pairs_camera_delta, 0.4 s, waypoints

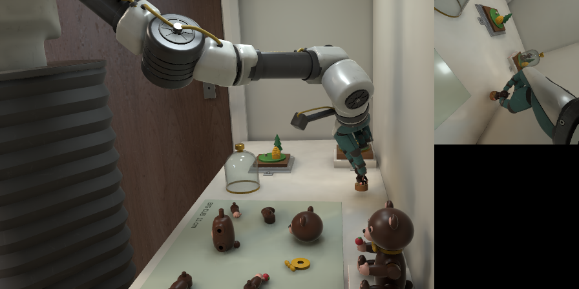R 300 47 922, 42 87 24, -2 -25 97, 8, tips 15 31 124, 16 64 125, 6 43 66, -10 41 58, -21 41 53. Base. Camera 371, -9 -96 -25

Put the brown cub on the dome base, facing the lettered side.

position x=-26 y=-44 z=+23 rotation rx=+1.4 ry=+17.7 rz=+4.3 grip=-8 thumb thumb_x=+1 thumb_y=+14 thumb_z=-5 index index_x=+2 index_y=-14 index_z=-5 middle middle_x=+0 middle_y=+1 middle_z=-2 ring ring_x=+0 ring_y=+0 ring_z=-1 little little_x=+0 little_y=+1 little_z=-1
